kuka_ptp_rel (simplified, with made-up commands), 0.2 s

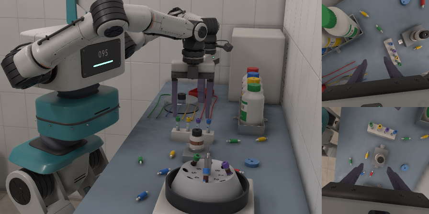R joints 122 -7 -111 76 -52 77 136, 417 90 159, -1 0 -100, 90 44 -1, 90. L joints 136 73 -125 122 -75 91 -135, 359 336 142, 0 0 -100, 0 -100 0, 64. Torso joints 297. Base. Camera 960 -1063 589, -47 83 -31, 87 49 1

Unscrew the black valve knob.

R: PTP_REL {A1 -0.65, A2 -4.13, A3 -2.01, A4 -4.91, A5 1.75, A6 -0.71, A7 10.34}
